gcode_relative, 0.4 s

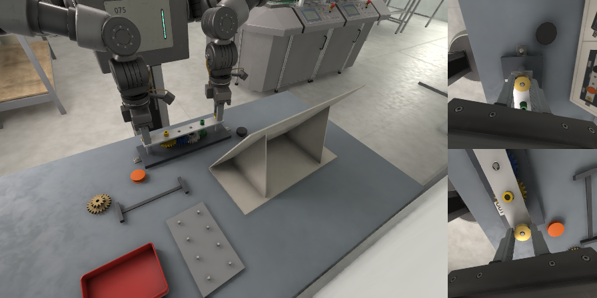R 479 -135 936, 0 0 -100, 99 -13 0, 29. L 481 119 937, 0 0 -100, 96 -28 0, 27. Base. Camera 1010 -214 1401, -57 40 -71, 52 85 6

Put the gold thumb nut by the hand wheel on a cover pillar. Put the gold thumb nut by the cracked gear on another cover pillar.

T1 G91 G1 X0.2 Y0.2 Z-0.3 A0.0 B0.0 C-51.4 S17.8
T2 G91 G1 X0.3 Y0.0 Z-0.3 A0.0 B0.0 C-51.4 S17.7
